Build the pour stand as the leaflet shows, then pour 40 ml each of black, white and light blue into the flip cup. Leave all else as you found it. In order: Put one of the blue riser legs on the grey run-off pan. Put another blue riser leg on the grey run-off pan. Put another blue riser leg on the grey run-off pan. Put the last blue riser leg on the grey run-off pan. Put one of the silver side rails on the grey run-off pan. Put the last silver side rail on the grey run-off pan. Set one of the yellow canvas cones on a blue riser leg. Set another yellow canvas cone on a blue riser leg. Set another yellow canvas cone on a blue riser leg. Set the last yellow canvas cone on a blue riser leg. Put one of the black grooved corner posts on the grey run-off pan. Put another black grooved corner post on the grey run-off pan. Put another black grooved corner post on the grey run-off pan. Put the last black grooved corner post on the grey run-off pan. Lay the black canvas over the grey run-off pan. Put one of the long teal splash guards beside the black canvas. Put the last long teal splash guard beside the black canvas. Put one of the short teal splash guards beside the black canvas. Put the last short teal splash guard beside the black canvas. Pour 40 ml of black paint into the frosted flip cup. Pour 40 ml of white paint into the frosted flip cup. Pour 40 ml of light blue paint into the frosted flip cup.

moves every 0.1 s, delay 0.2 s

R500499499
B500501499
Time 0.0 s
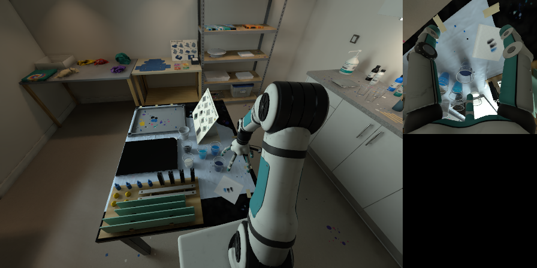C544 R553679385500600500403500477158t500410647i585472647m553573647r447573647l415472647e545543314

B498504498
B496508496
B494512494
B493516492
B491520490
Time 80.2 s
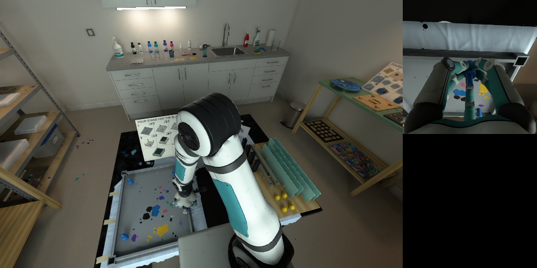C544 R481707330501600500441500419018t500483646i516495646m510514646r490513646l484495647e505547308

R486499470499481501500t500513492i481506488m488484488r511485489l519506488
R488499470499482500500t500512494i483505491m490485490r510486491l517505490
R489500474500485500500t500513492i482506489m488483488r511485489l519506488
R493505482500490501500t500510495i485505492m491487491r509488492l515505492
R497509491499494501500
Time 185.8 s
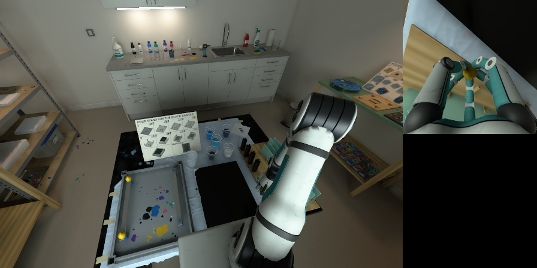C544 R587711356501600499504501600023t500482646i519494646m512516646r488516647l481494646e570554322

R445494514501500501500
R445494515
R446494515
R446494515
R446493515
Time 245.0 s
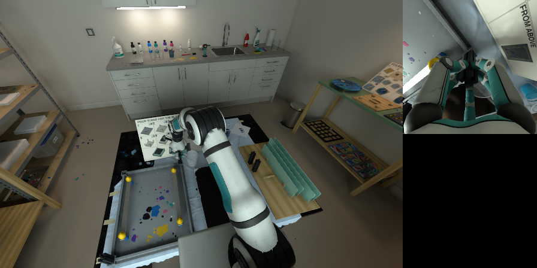C544 R465700408498600500598502522019t500481646i517495646m510514645r490514645l484495645e505574337

R501504499i464508471m491472481r509473482l532508475
R501504500
R501504500
R501503499
hold
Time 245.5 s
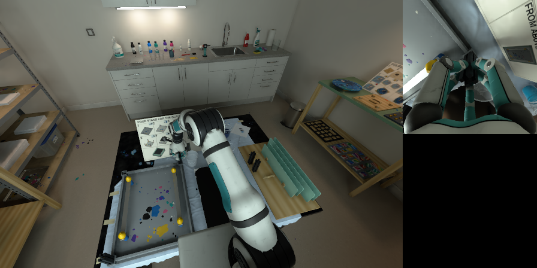C544 R465703408498600500598502522020t500481646i517495646m510514645r490514645l484494645e504576338

hold
R501499500
hold
hold
hold
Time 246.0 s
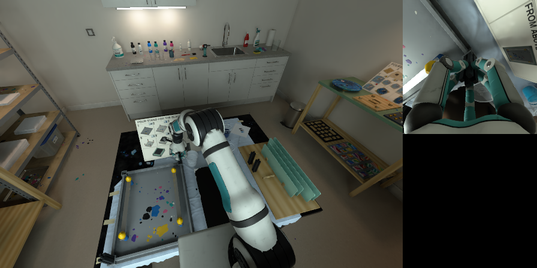C544 R465703409498600500598502522020t500481646i517494646m510514645r490514645l484494645e504577338

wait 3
Rt501527481i464508471m492472481
hold
Rt500514492i480504488m494486492r506487492l518505489
Rt500499500i499500500m499500500r500499500l501500500
Ri501500500m501500500r499500500l499500500
Rm501500500
Rt500500499i500500499m501500499r500500499l500500499
Ri500500499r499500499
Rt500498499i501499499m502501499r498501499l499499499
Rm502501500r498501500
R501493499i501500500m502501500r498501500l499500500
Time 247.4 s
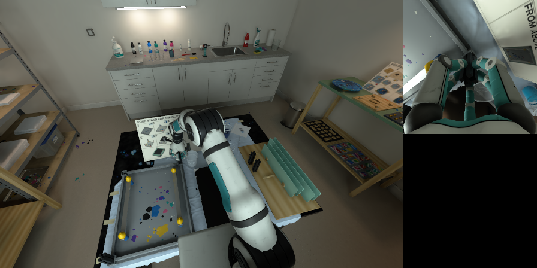C544 R465703409498600500598502522024t500478646i519494646m511516646r489516646l481494646e504577338

R501483498t500500501r500501500
R503472498500501500500t500496501i506498501m503505501r497505501l494498501
R506465499500502500500t500494501i508497500m504507501r496506501l492498501
R518469500500506500500i507498500m504506501r496506501l493498501
R536482500500513500500
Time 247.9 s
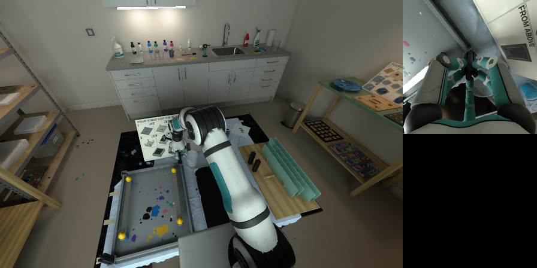C544 R465697408498600500598502521030t500476646i522493646m513518645r487518645l479493646e505573336

R550493500500518500500t500499500
R554496500500519500500m501501500
R554495499500519500500
R553495499500519499500
R553495500500519499500
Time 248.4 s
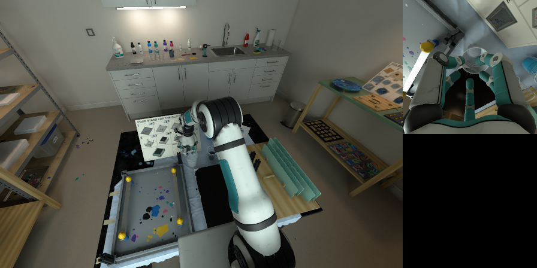C544 R484688409497600501600503498043t500471646i528491646m517524646r483524646l472491647e515563333

R553496500499519499500
R554495500499520499500
R554495500500520499500
R553495500500519499500
R553496499500519499500
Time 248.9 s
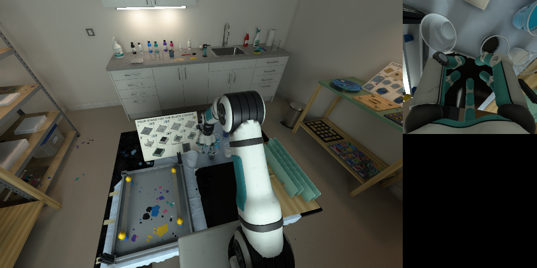C544 R512686409498600500593502462043t500470646i528491646m518524646r483524646l472491647e528558332

R553496499500519500500
R553495500500519500500
R553495500500519499500
R553496500500519499500
R553496500499519499500
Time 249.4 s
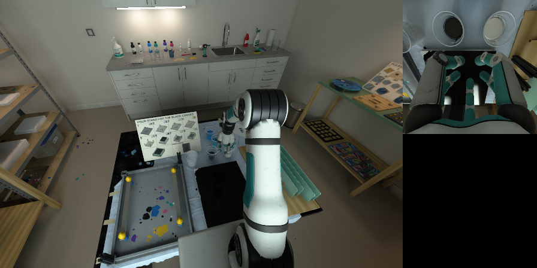C544 R539684409499600501574502432044t500470646i528491646m518524646r483524646l472491647e540555331

R553495500499519499500
R552495499500519499500
R552495499500519499500
R549500499500518500500
R543508500500515500500
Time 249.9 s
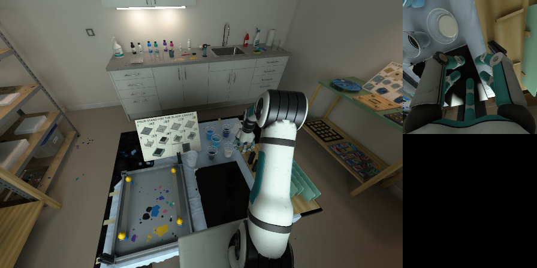C544 R567682410500600500545500411044t500470646i528491646m518524646r483524646l472491647e552556331

R530514500500511499500
R513515499
R502511499
R499507498
R499502499500500500500
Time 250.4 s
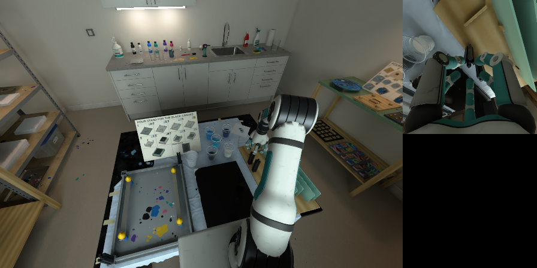C544 R586687410500600500523500403044t500470646i528491646m518524646r483524646l472491647e560562333

R500500499
hold
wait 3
R499499499
hold
R499499499
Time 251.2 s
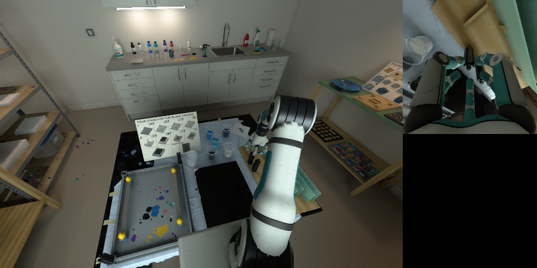C544 R586689410500600500523500403044t500470646i528491646m518524646r483524646l472491647e561563334

R499499499
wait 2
R500511500
R500523500
R500533499
R500536499
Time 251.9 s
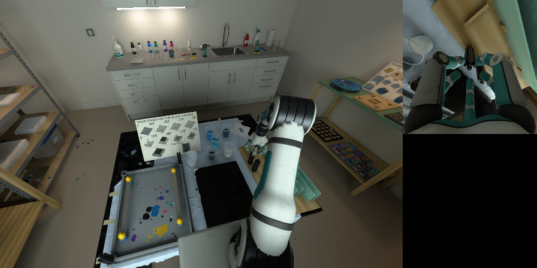C544 R585691410500600500523500403044t500470646i528491646m518524646r483524646l472491647e561563335

R500537499501501500500
R500534500
R499525499
R499516499
R500507499
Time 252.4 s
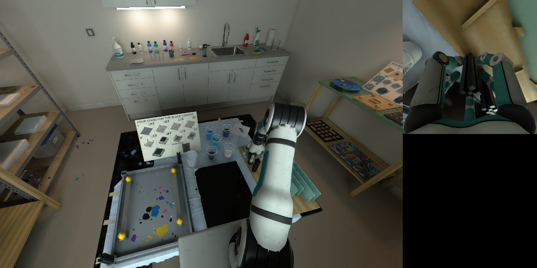C544 R585710410500600500523500403044t500470646i528491646m518524646r483524646l472491647e563574342

R500502499
hold
Rt500501500i499500500m499499500r501499500l502500500
Rt500505500i496501500m497496500r503496500l505502500
Rt500508500i492502500m495493500r505493500l508503500
Rt500510500i490503500m494491500r506491500l510503500
